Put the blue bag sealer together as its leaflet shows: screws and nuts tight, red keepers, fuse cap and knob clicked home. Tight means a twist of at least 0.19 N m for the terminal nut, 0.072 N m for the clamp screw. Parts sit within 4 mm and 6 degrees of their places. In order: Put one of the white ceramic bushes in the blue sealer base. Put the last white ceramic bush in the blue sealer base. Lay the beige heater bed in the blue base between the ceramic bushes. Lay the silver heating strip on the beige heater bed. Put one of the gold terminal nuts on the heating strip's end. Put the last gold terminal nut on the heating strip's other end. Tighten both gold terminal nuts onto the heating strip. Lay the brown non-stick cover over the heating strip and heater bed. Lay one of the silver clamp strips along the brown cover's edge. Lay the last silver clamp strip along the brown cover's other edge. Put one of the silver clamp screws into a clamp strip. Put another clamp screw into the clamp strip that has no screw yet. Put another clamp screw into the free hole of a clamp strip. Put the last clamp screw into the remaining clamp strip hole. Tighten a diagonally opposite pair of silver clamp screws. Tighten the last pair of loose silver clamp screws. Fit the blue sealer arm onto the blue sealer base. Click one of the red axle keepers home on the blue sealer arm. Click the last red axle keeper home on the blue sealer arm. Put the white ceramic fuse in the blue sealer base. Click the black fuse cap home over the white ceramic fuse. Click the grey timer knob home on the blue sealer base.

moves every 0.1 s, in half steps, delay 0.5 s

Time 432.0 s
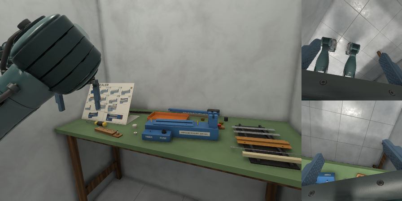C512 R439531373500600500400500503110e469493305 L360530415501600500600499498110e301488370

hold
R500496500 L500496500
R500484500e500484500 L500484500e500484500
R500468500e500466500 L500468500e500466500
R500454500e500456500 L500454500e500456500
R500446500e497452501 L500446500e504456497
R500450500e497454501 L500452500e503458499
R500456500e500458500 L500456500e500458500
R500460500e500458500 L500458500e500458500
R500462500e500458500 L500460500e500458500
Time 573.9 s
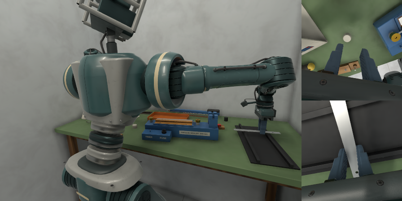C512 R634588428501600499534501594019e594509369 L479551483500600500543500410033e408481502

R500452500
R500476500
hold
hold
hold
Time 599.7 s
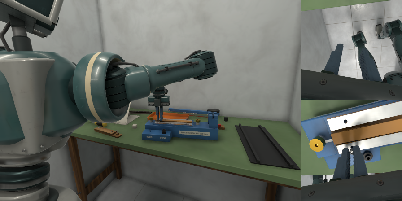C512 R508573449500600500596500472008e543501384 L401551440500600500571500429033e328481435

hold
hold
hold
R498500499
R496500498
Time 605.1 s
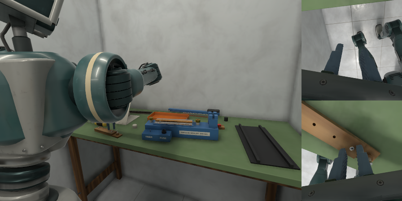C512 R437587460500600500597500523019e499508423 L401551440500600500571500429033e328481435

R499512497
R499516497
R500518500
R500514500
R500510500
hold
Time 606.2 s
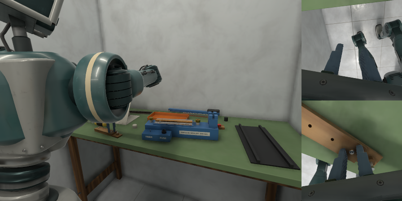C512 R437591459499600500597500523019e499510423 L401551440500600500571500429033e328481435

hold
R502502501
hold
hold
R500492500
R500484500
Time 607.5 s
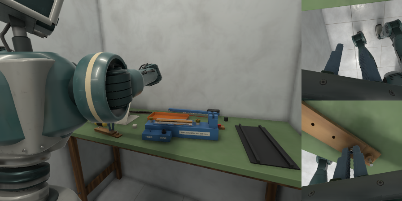C512 R437588459500600500597500523008e499509423 L401551440500600500571500429033e328481435

R626468474498518499500e592476428
R629472473500518500500e587484420
R629474473498518499500e581492415
R626474474498518499500e570496415
R626476474498520499500e562502413
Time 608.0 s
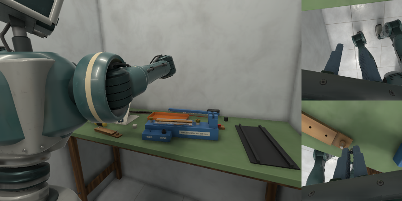C512 R456574456500600500599500514008e514501416 L401551440500600500571500429033e328481435

R628482475498520499500e552504414
R630490476500518500500e544508417
R628504475501518498500
R628516475499518497500
R623520476498518499500
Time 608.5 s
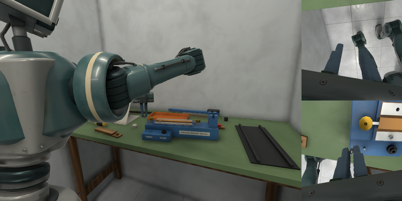C512 R491567449500600500600500497008e537497394 L401551440500600500571500429033e328481435

R610520478500516500500
R582524484501512498500
R552528488501508498500
R525520496
hold
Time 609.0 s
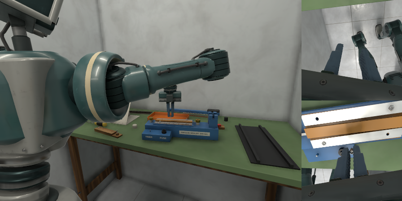C512 R526567442500600500598500480008e548501372 L401551440500600500571500429033e328481435

hold
hold
hold
R499502502
R498504504499500502500
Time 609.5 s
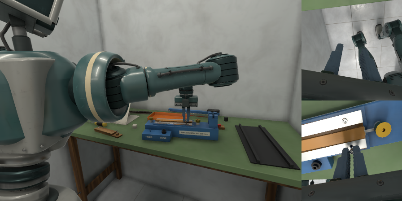C512 R542573438500600500596500472008e550505365 L401551440500600500571500429033e328481435

R498506504
R499506502
R500506500
hold
R501504498
hold
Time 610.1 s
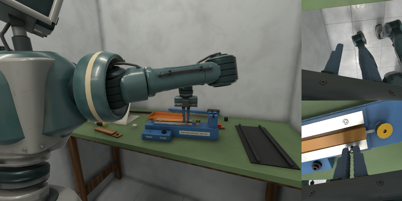C512 R542573439500600500596500472008e550505365 L401551440500600500571500429033e328480435

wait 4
R500500500
R500496500
hold
hold
hold
R503498499
hold
R503502499
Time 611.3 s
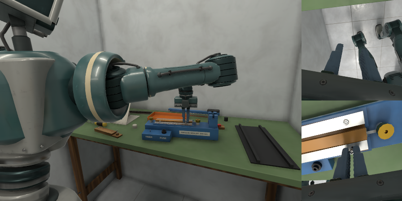C512 R542573439500600500596500472008e550505366 L401551440500600500571500429033e328481435

R500504500
R500506500
R500506500
hold
hold
hold
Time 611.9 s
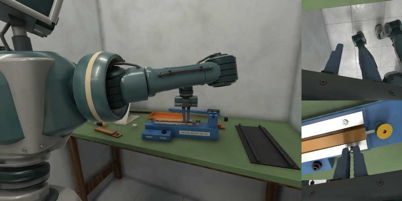C512 R542573439500600500596500472008e550505365 L401551440500600500571500429033e328480435

R499500497
R500502496
hold
R500502500
R500502500
hold
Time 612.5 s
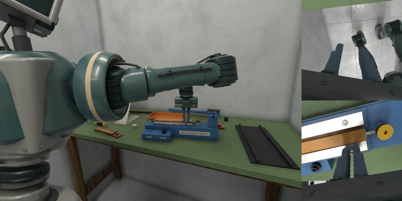C512 R542574439500600500596500472008e550505365 L401551440500600500571500429033e328480435

R500502500
R500504500
R500506500
R500508500
hold
hold
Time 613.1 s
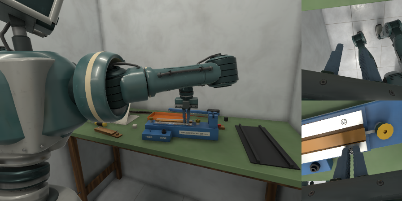C512 R542575438500600500596500472008e550506365 L401551440500600500571500429033e328480435

hold
R501504498500500500510 L508514527500490500486
R501502498500500500507 L517532555500478500500
R500494500 L526554574500470500500
R495482502 L528572582500466500500
R474466502e497484505 L526582585500464500500e551540532
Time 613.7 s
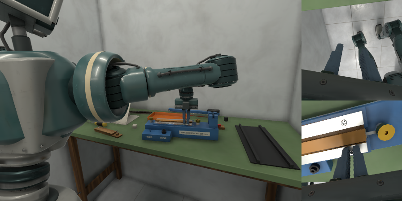C512 R542576438500600500596500472008e550506365 L401551440500600500571500429033e328480435

R449454506 L528584586500464500500e554542530
R417446509 L525580582503466499500e554546527
R394446510 L522574572503470499500e549546523
R383448509 L518562551503478499500
R383448509 L510548531503488499500
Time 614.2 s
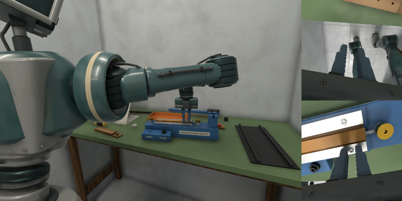C512 R542574438500600500596500472015e550506365 L406562455500600499584500445019e335487441

R388450509 L504526514
R397458509500500500500
R419478506e473470545 L500500500500500500500
R445496504e480482532
R473502503
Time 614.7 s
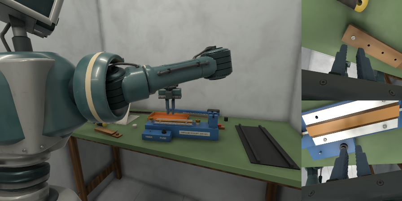C512 R519561441500600500596500472015e548499371 L412582474500600499596500471019e349498447

R490502501
hold
hold
hold
L501506503
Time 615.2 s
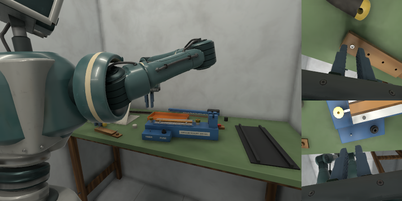C512 R494552442500600500596500472015e541492384 L413586476500600500596500473019e350500448

L502512505
L501518503
L500518500
L500514500
L499508502
hold
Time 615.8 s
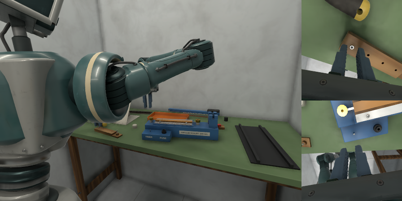C512 R493552443500600500596500472015e541492385 L413586476500600500596500473019e350501448

L500502500
hold
hold
L500502500500500500481
hold
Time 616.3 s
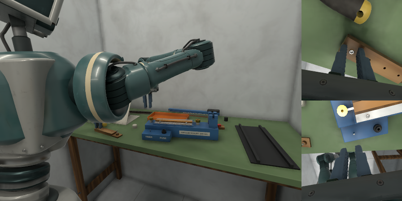C512 R493552443500600500596500472015e541492385 L413590477500600500596500473019e351503448

hold
hold
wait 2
L498492499
L498482499
L500476500
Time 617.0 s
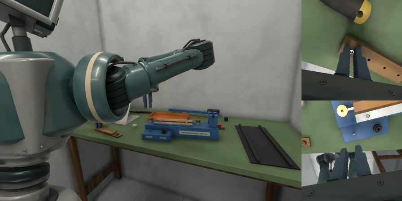C512 R493552443500600500596500472015e541492385 L413590477500600500596500473008e351503448

L501476498
L501472498
L500470500
L500472500
L500476500
L500486500
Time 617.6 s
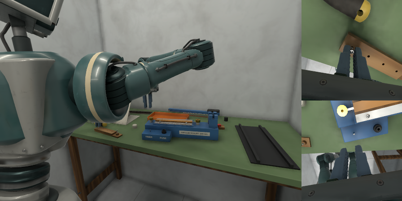C512 R493552443500600500596500472015e541492385 L413586477500600500596500473008e350501448

hold
hold
hold
B502499496
B508498486
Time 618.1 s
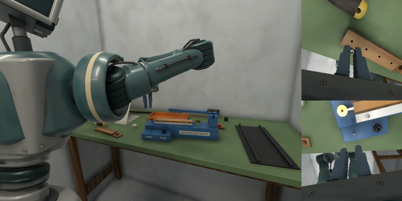C512 R493552443500600500596500472015e541492385 L413579476500600500596500473008e349498447

B516496472
B524494458
B530492446
B535490436
B538489430
B539488427
B538488428
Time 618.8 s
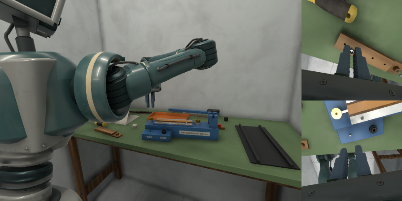C512 R498552442500600500595500468015e544492382 L419579479500600500595500469008e354498453

B536489432
B533491439
B528493449
B521494461
B513496475
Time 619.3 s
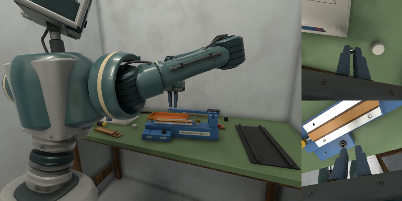C512 R528552437500600500584500446015e558492368 L461579492500600500585500447008e391498481

B505499490
L498498499
hold
hold
R503502499
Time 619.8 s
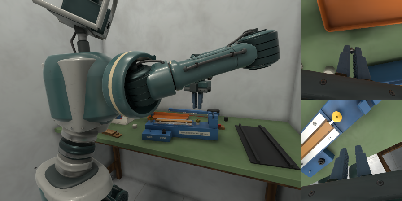C512 R552553427500600500572500430015e568492352 L496579494500600500572500431008e429498499

hold
hold
L506482476500490500500
L517464448500476500500
L526458420500464500500
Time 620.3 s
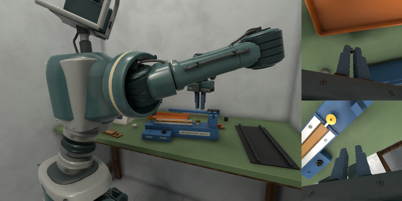C512 R555552425500600500570500428015e568492351 L501579493500600500570500429008e431498500

L531464403500456500500
L531472398500454500500
L529480406500458500500e552472464
L522498427500468500500
L515512451498478499500
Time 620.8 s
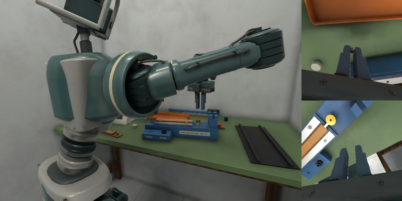C512 R555552425500600500570500428015e568492350 L504574486500600500578500438008e433495498

L506514476498488499500
hold
hold
hold
L502504501
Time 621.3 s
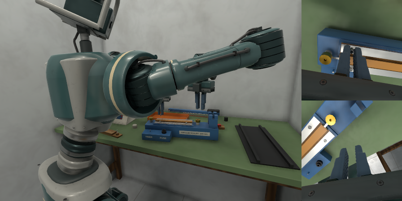C512 R555552424500600500570500428015e568492351 L511569462500600500595500469008e446488490

L504508502
L504508502
L502506501
L500506500
L500506500
hold
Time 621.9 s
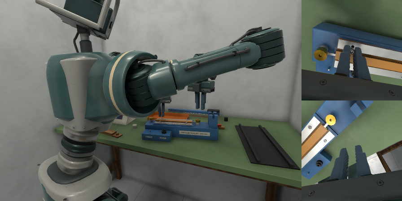C512 R555553425500600500570500428015e568492350 L512571461500600500596500473008e448489489

hold
hold
hold
L499500502
L499504502
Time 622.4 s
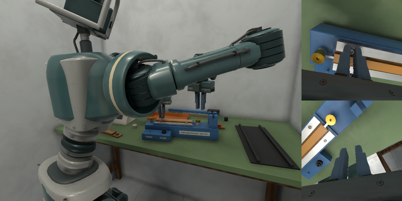C512 R555552425500600500570500428015e568492350 L512573461500600500596500473008e448490489

L500506500
L500508500
L500510500
L500512500
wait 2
L500506500
L500502500
L501502498500500500500
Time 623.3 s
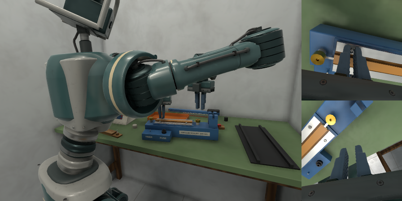C512 R555552424500600500570500428015e568492350 L512573461501600500596499473008e448490489

hold
L499502497
L499504497
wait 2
L501504498
L500506500
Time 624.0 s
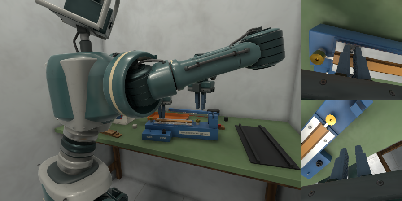C512 R555552425500600500570500428015e568492350 L512573461500600500596500473008e448490489

hold
hold
hold
L500504500500500500510
L500504500500500500507
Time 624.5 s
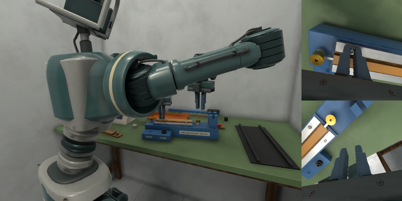C512 R555552425500600500570500428015e568492350 L512574461500600500596500473008e449491489

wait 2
L500496500
L501488498
L500478500500486500500
L500468500500460500500
L500466500500434500500e493468492
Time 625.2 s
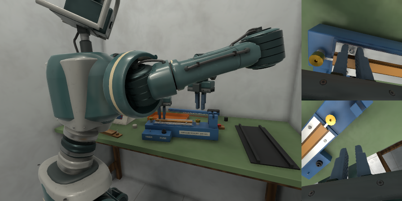C512 R555553425500600500570500428015e568492350 L512575461500600500596500473015e449491489

L499472502500414500500e498466487
L499482502500402500500e498470487
L499488502500396500500e501472487
L497492501500394500500e501474487
L499494502500396500500e502474485
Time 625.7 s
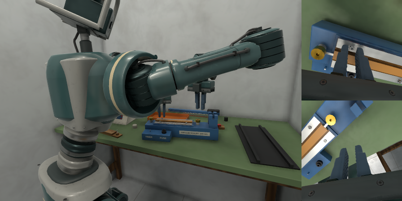C512 R555553425500600500570500428015e568492350 L512570461500600500599500486015e448488489

L499498502500396500500
L499500502500394500500
L500500500500396500500
L500498500500396500500e506472476
L499500502500396500500
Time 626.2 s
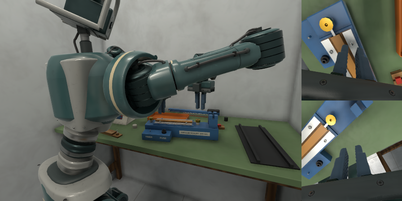C512 R555552425500600500570500428015e568492350 L512565461500600500573500569015e447480486

L499500502500396500500
R494502506500484500500 L499500502500396500500e505482482
R484508516500456500500 L499500502502394501500e502492492
R473526528500426500500 L499504502502394501500e502502501
R464546537500404500500 L499510502500396500500e502508505
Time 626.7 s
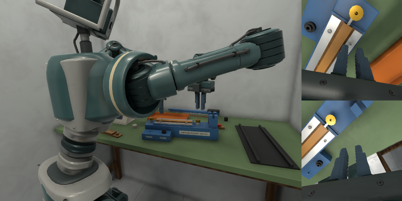C512 R555553425500600500570500428015e568492350 L512565461501600499484501599015e449474481

R462560541500394500500 L499512502500400500500e504506502
R463560539500396500500 L499512502500406500500e504504500
R469556531502414501500 L500516500500422500500e505508503
R479552522502438501500 L498524499500442500500e507518508
R488540514500464500500 L500524500500464500500e506516506
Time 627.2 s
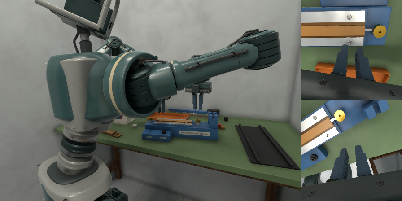C512 R552555428500600500588500453015e569493355 L511565462500600500409500541015e450470477

R494518506500486500500 L500512500e504506500
Le501500498
hold
hold
hold
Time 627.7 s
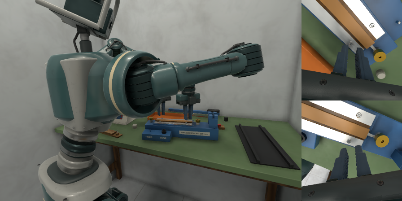C512 R543570437500600500594500534015e568499367 L511570462501600500406501466015e451473478

R501504498 L502504501
R501508498 L504508502
R501510498 L502510501
R500508500 L500510500
R500508500 L500508500
